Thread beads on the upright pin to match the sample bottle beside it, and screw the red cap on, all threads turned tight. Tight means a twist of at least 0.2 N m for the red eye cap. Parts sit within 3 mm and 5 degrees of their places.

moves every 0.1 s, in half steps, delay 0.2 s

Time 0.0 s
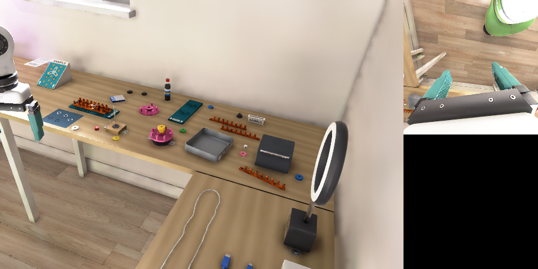C533 R400613406500600500400500500094e329550357

hold
B501497497
B503491491
B506482482
B509473472
B512464463
B514457456
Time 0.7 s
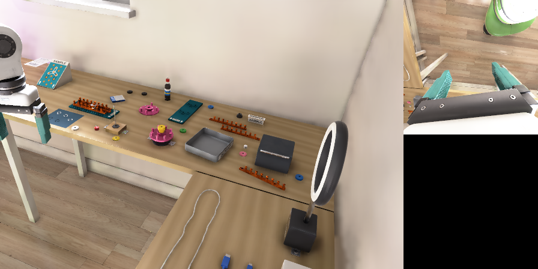C533 R408613403500600500400500504094e333550357

B515450449
B517445444
B518440439
B519437436
B519435434
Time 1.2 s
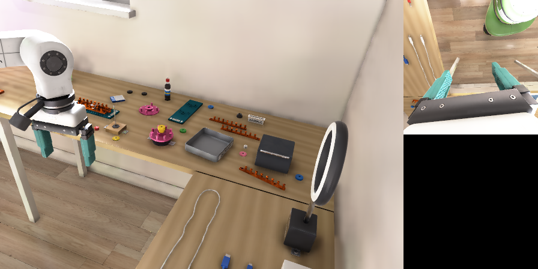C533 R442613386500600500403500523094e358550355

B519435434
B519436435
B518439438
B517443442
B516448447
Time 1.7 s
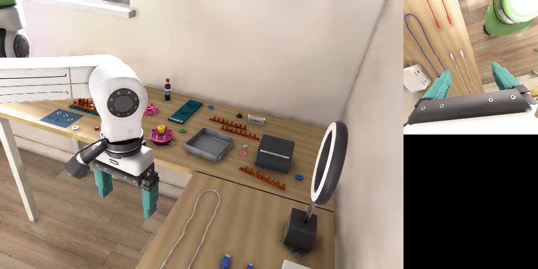C533 R481613353500600500411500546094e392550344

B515454453
B513461460
B510469468
B507477477
B504487486
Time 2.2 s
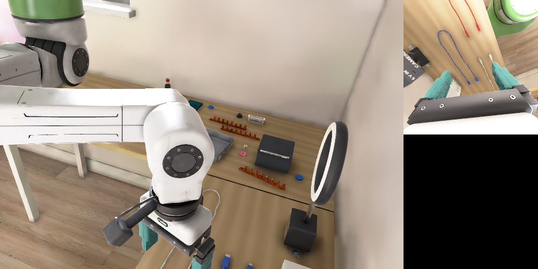C533 R504613322500600500422500562094e419550329

hold
hold
hold
hold
R505502511498496501500
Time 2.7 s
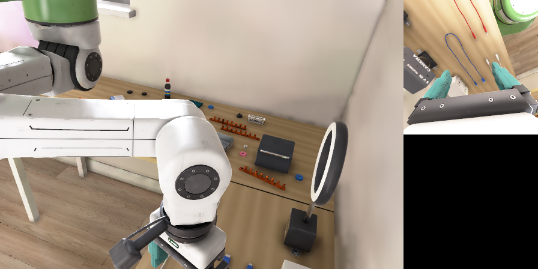C533 R507613318500600500423500564094e421550326

R512504528498492501500
R522506551496486502500
R532508569494482501500
R539512586492478501500e549492497
R543514595493474503500e562490497
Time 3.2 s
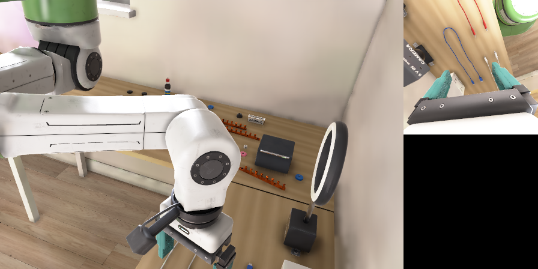C533 R510614326499600498419501558094e423550326

R544514598493472503500e569492499
R544514598492472501500e577498502
R544512598492474501500e585500505
R544512598492474501500e592498511
R544514598494472502500e596502515
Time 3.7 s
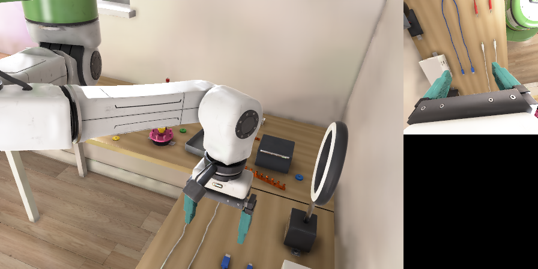C533 R523618353499599489406503535094e445548326

R544514598494472502500e602502524
R545514600492474501500e604502529
R544514598492474501500e605504537
R544514598492472501500e604506545
R546514598492472501500e603506552
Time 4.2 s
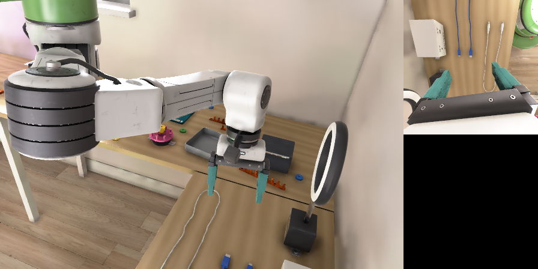C533 R534622379501598482401503511094e471549333

R547512599492472501500e602506561
R547512599493474503460e598508567
R544514598494474501460e590510572
R546514598493474499460e583510576
R546512598492472497500
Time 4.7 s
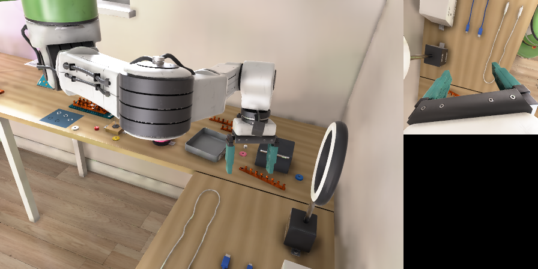C533 R545625403503597476401500489094e493550346

R547512599494472496460
R548514601494472496465
R547514599493474494500e558510590
R547512599493474494500e552510591
R547512599493472494500e546510596
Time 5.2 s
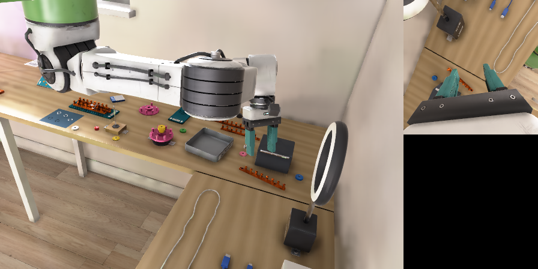C533 R558629429512595471407501464053e513554367

R548514601493472494500
R548512601495472493500
R550510601495472493500
R550512601493474494500e522516602
R548514601493474494500e516514602
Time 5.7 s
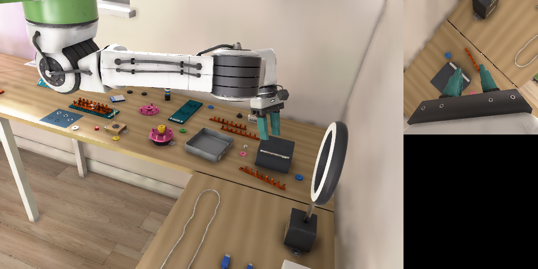C533 R570632456524592470418502442040e525558393

R547512599495472493500e510516598
R547512599495472493500e503518599
R546512598493472494500
R542514587493472494500
R534514570495474493500
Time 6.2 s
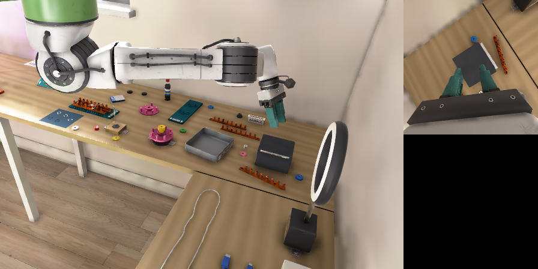C533 R583636482535589471435501424040e529562420

R526516550496478495500
R519518535497482497500
R519534533498488496500
R518554538498492496500
R513572531499492498500e484550544
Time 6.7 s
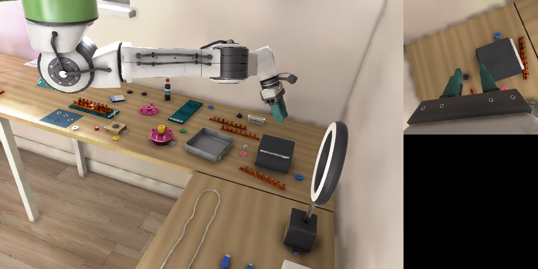C533 R591642499544586475452499412040e526570439

R511578519501490497500e488546533
R506562508501492497500
R502540504
R500518500
R500506500
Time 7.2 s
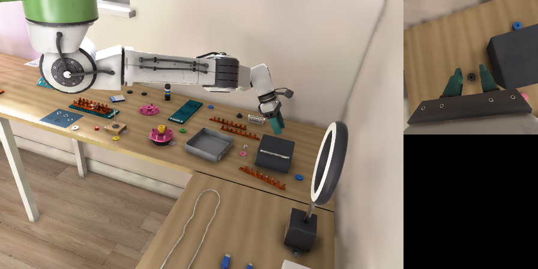C533 R593657504547585478458500409040e523579447

hold
hold
R497512503
R494526507
R493542509499498498500
R493548509
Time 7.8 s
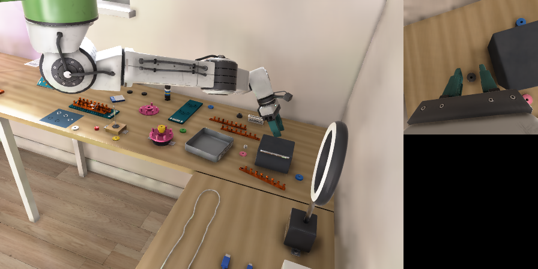C533 R593661504547585478458500409040e522582448

R494544507
R497532503
R502518499
hold
hold
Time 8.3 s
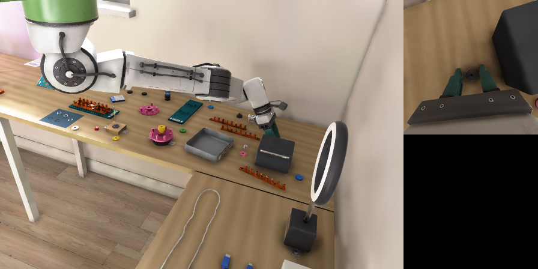C533 R592671506548585478458500409040e519590452

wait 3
R500496500
hold
hold
R499500498
hold
hold
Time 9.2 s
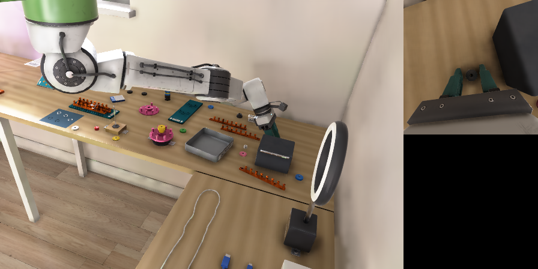C533 R592671506548585478458500409040e519590452

R500498500500500500460
hold
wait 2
R500500500
hold
hold
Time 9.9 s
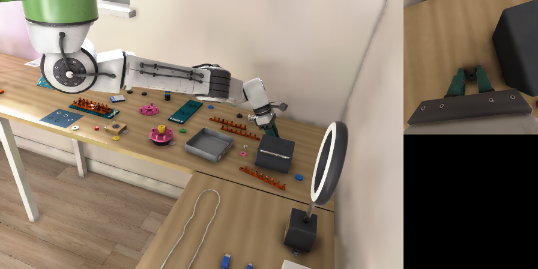C533 R592671506548585478458500409027e519590452

hold
R498494501
R498482501
R492462501
R480448504e518456477
R456446510e519450474
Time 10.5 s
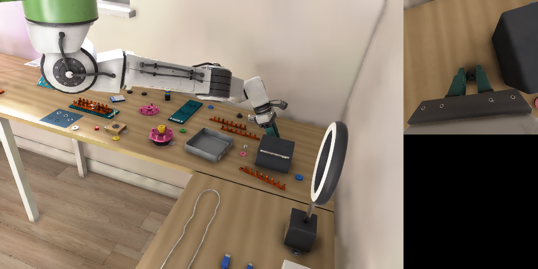C533 R591667506548585478458500409026e520588450

R427456518e515458480
R405464521e511466480
R397468523e507470486
R394468522e504472494
R394468522
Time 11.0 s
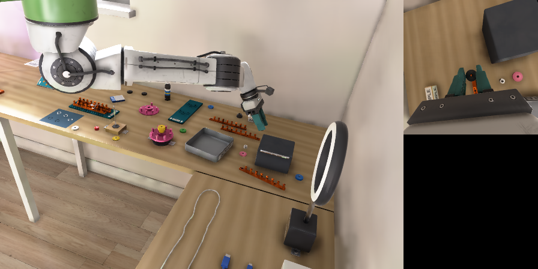C533 R575657510548585478459500409026e524578445

R394468522
R391470521
R391472519e494486522
R392472516e492482527
R391472514e490484528
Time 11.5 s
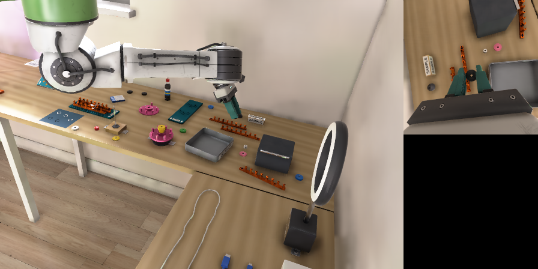C533 R547649515548585478459500409026e524573446

R388472513
R389474511e485478541
R391474510e479454548
R390474508e472436556
R389476506e466446558
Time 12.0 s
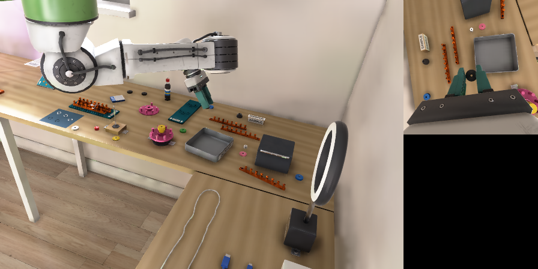C533 R518641518548585478459500409026e521568453

R389476504e462446558
R390476502e459458557
R389476500e458472555
R388480498e449464559
R390480497e445464559
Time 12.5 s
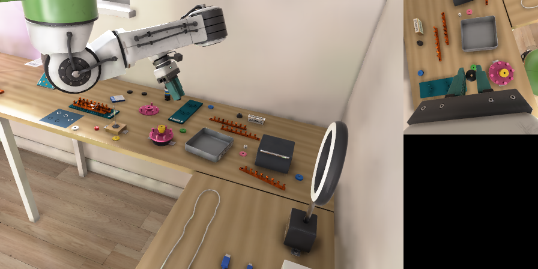C533 R489635519548585478459500409026e512554468

R391480495e444480557
R389482491e450492550
R389482489e444498552
R389484489e440498552
R390484488e436498549
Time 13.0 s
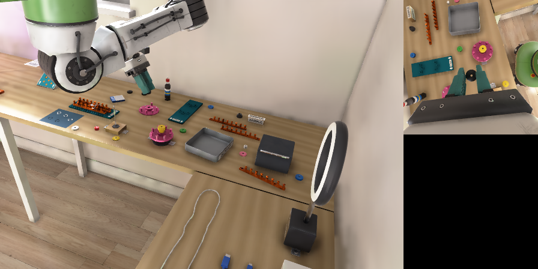C533 R457630517548585478459500409026e496548486

R394488487e431496547
R398494485e419480545
R414512487e427484538
R439538489e450516530
R466552493e470532522
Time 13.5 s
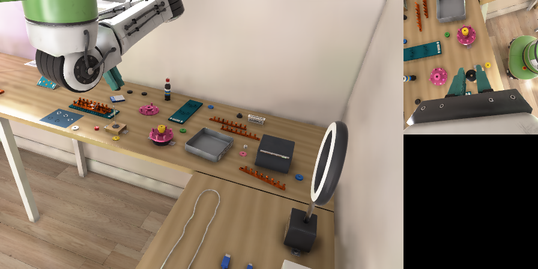C533 R432627514548585478459500409026e480546496

R486544497e486528513
R497526499
R500512500
R500502500
hold
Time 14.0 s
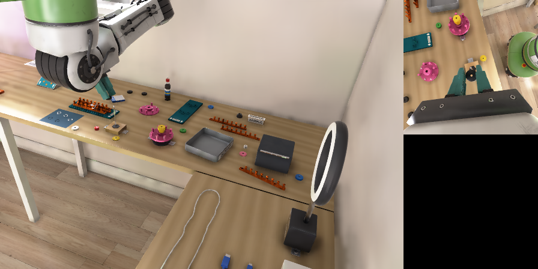C533 R426637513548585478458500409026e472551501

hold
R509504496
R519510494
R525516492
R523520492
R517522493
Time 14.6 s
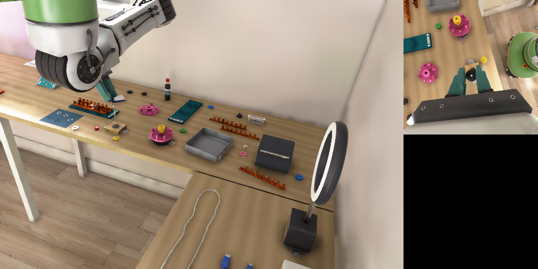C533 R428639512548585478458500409026e474552501

R507520497
R502518499
R500520500
R500532500
R500546500
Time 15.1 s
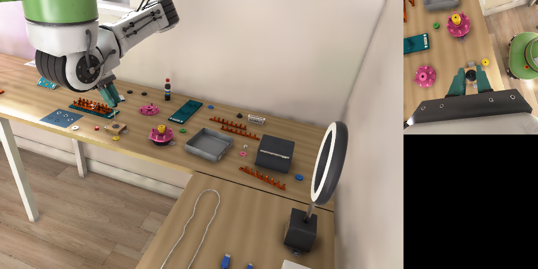C533 R431644511548585478458500409026e476555500

R499556498e494534507
R500560500e490536507
R500560500e492540506
R500558500
R500542500
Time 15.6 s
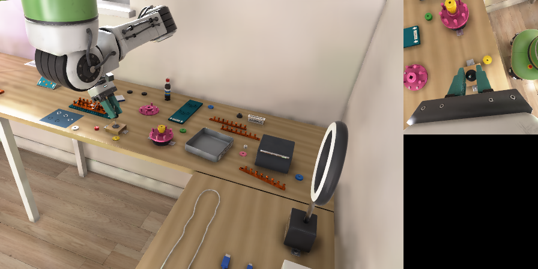C533 R431658511548585478458500409026e474563502

R499534498
R500514500
R500504500
hold
hold
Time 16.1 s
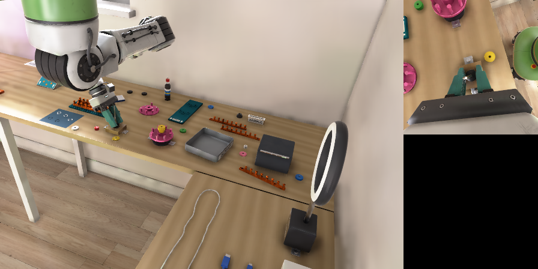C533 R431666511548585478458500409026e473571502

R500500500501500502514
hold
hold
hold
hold
hold
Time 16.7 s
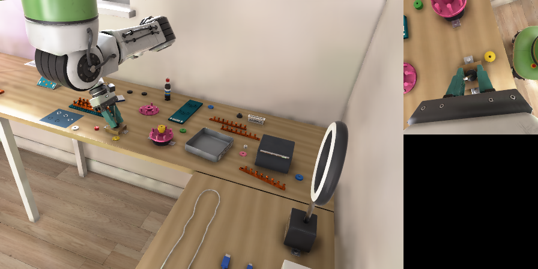C533 R431667511547585478458500409035e474571502

R499492498
R499482498
R500460500e503468501
R500434500
R498412501
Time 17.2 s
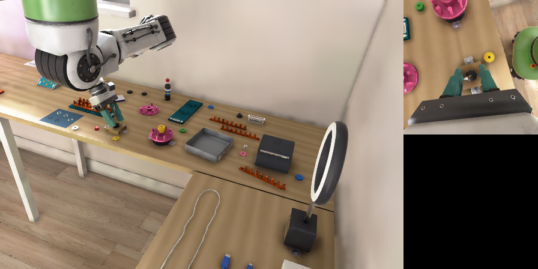C533 R431663511547585478458500409040e474568502

R500398500e509428490
R502400504
R502408510
R503432518500502500500
R504458520501504502500
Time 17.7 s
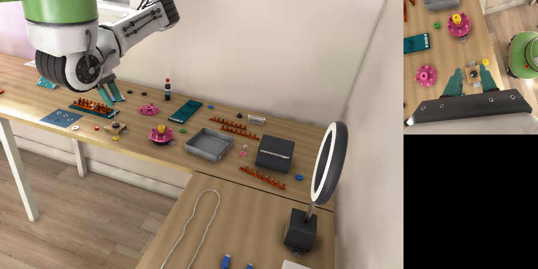C533 R431640512547586479459500409040e477554499

R503480527504508505500
R503492538509514511500
R506508554512520517500e525504487
R509524572515522520500
R510532585516524522500
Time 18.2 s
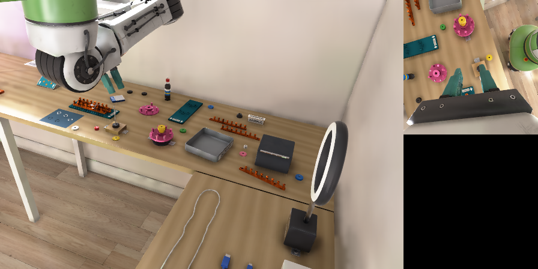C533 R432633519540589479451501413040e480548497

R510536589517524523500
R511536591518524523500e514542498
R511536591518526523500e509540501
R512536593518526523500e508540499
R513536597519524520500
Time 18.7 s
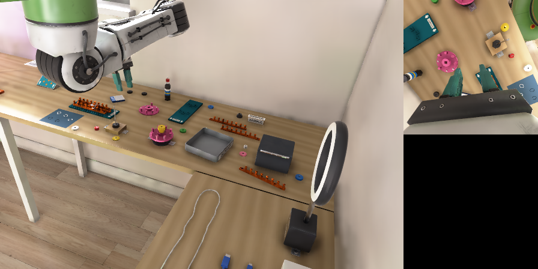C533 R435641542518597486433501426040e485557495

R512536599522524517500
R511538602524524516500
R515538605526526515500e482542510
R517538606526526515500
R514536603525524513500
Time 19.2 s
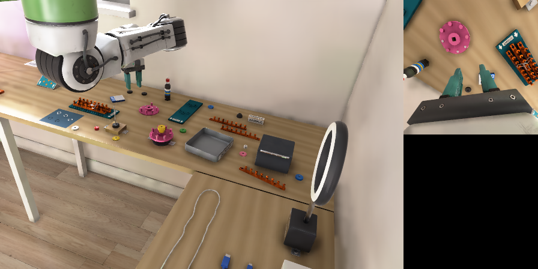C533 R439652571499600504416501445040e483571497

R514534598525524513500
R511528587522520510500
R511522565517516508500
R505514541511510506500e477514508
R501510523508506503500
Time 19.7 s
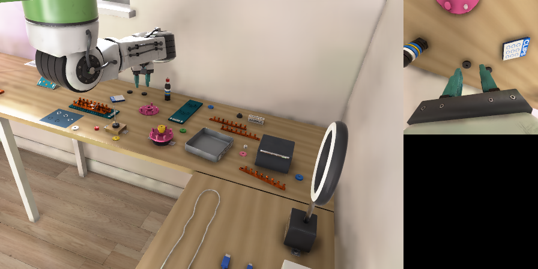C533 R443659592491597522408501461040e476581500

R500512515505504502500
R499520509
R500518504
hold
hold
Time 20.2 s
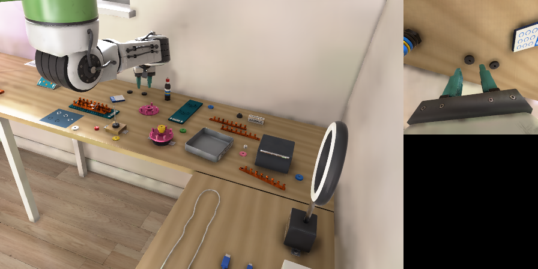C533 R443664598490596527406500466040e471584501

hold
R500506500
R500514500
R500526500
R500530500
R497528499
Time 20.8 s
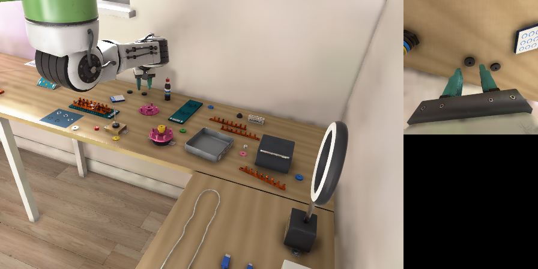C533 R443666598490596527406500465040e470586501

R500518500
R500510500
hold
hold
hold
